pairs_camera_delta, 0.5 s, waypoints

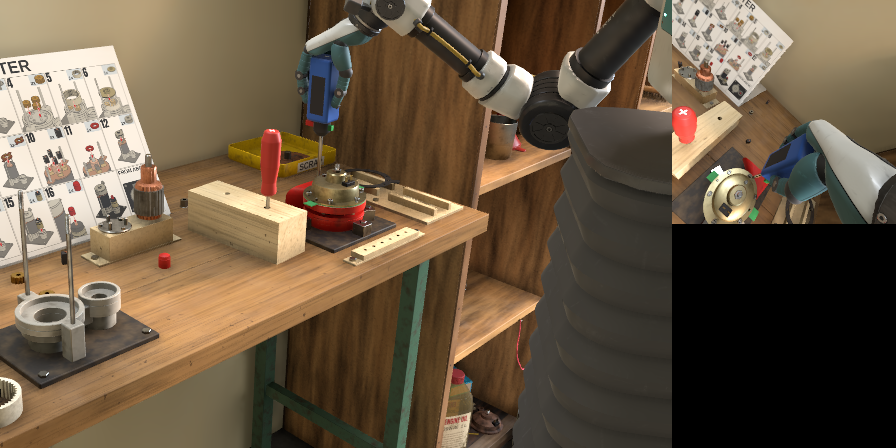R -20 -209 1402, -7 93 35, -87 -23 43, 36, tips 16 25 124, 20 76 125, 4 76 125, -13 74 121, -28 72 109. Base. Camera 557, 7 -92 -38

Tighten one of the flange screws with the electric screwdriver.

position x=-2 y=-2 z=-5 rotation rx=+0.0 ry=+0.0 rz=+0.0 grip=-15 thumb thumb_x=-1 thumb_y=+32 thumb_z=-12 index index_x=+0 index_y=-19 index_z=-4 middle middle_x=+0 middle_y=-12 middle_z=-3 ring ring_x=+1 ring_y=-5 ring_z=-1 little little_x=+0 little_y=+0 little_z=+0 | base forward=+0 left=+0 turn_left=+0.0
